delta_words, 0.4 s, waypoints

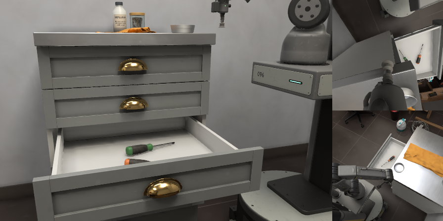R 212 -26 1098, 0 100 0, 20 0 -98, 40. Camera 409, 0 27 96, 100 0 0

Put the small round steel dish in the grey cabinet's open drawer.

R left 29 up 58 near 7 cw 20
